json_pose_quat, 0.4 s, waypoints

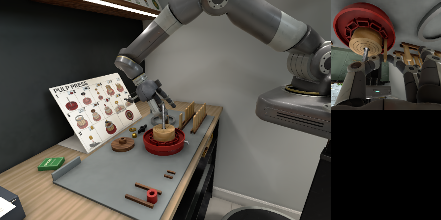R 481 297 124, -38 -37 -85, 65 -76 4, 3, tips 0 -17 175, 30 95 176, 0 10 178, -30 95 176. Base. Camera -89 778 429, 71 -61 -35, -65 -76 -2
{"arm": {"position": [0.481, 0.297, 0.124], "rotation": [0.113, 0.903, 0.329, -0.253], "gripper": 0.003, "thumb": [0.000, -0.017, 0.175], "index": [0.030, 0.095, 0.176], "middle": [0.000, 0.010, 0.178], "ring": [-0.030, 0.095, 0.176]}, "base": [0.000, 0.000, 0.000]}

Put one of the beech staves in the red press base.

{"arm": {"position": [0.481, 0.298, 0.133], "gripper": 0.011, "thumb": [0.000, -0.021, 0.175], "index": [0.030, 0.095, 0.177], "middle": [0.000, 0.015, 0.178], "ring": [-0.030, 0.095, 0.177]}}
